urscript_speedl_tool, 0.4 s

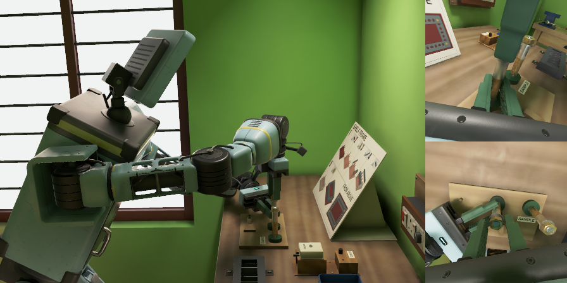R 164 538 1445, -1 100 2, 27 2 -96, 29. L 161 602 1450, 43 25 -87, -90 -1 -44, 15. Base. Camera 662, -1 25 97, 100 4 0

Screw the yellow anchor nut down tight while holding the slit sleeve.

speedl(in_tool([-0.003, 0.000, 0.000, 0.00, 0.00, -2.01]), a=5) # right
rq_move(188) # right
speedl(in_tool([0.000, 0.000, 0.000, 0.00, 0.00, 0.00]), a=5) # left
rq_move(255) # left
set_base([0.000, 0.000, 0.000])
